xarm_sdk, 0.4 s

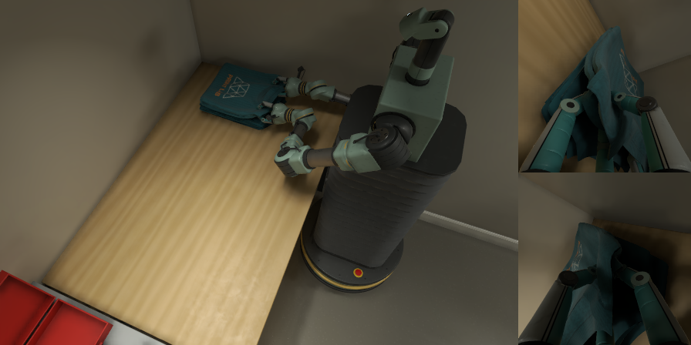R 575 -273 77, 93 -15 -35, -34 6 -94, 5, tips 0 -10 148, 8 8 148, -8 7 147. L 576 -102 78, 93 -15 -34, 34 -6 94, 7, tips 0 15 147, 8 -5 147, -8 -5 148. Base. Camera 116 914 1297, 23 -49 -84, -92 -39 -3
right.set_servo_cartesian([574.7, -273.2, 77.4, -110.5, 0.5, -99.2])
right.set_gripper_position(32)
right.move_thumb(0.0, -10.1, 147.6)
right.move_index(8.3, 7.5, 147.5)
right.move_middle(-8.0, 7.3, 147.1)
left.set_servo_cartesian([575.5, -101.7, 78.5, 110.0, -0.2, 80.7])
left.set_gripper_position(41)
left.move_thumb(0.0, 15.2, 147.2)
left.move_index(8.2, -5.4, 147.2)
left.move_middle(-8.2, -4.6, 147.7)
base.move(0.0, 0.0, 0.0)

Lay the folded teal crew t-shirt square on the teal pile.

right.set_servo_cartesian([574.0, -273.4, 79.2, -110.5, 0.6, -99.3])
right.set_gripper_position(224)
right.move_thumb(0.0, -27.9, 146.4)
right.move_index(24.1, 13.7, 146.8)
right.move_middle(-24.7, 13.7, 146.6)
left.set_servo_cartesian([575.8, -102.4, 79.8, 110.0, -0.2, 80.7])
left.set_gripper_position(222)
left.move_thumb(0.0, 27.5, 146.5)
left.move_index(24.4, -14.0, 146.8)
left.move_middle(-24.2, -13.8, 146.2)
